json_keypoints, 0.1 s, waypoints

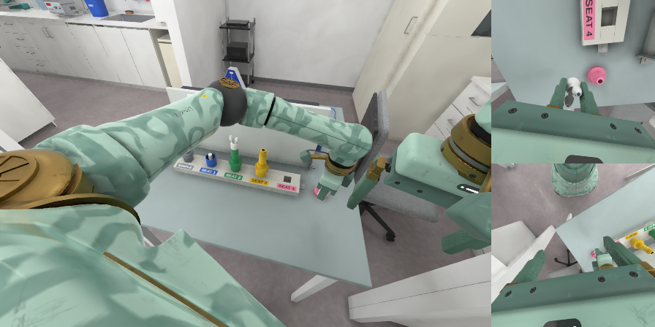R 344 -48 331, 0 0 -100, -12 99 0, 110. L 513 60 96, 1 0 -100, 99 10 1, 25. Base. Head 39 48. Camera 119 49 577, 52 42 -74, 63 -78 0
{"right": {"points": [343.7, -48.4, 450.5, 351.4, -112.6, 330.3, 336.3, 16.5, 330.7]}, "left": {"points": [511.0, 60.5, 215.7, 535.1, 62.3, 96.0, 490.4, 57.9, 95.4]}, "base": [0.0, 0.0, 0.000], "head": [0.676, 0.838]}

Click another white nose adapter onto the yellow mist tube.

{"right": {"points": [343.9, -47.4, 450.4, 351.5, -111.8, 330.4, 336.4, 17.3, 330.5]}, "left": {"points": [505.2, 154.8, 257.0, 522.9, 161.7, 137.2, 489.7, 147.2, 136.9]}}
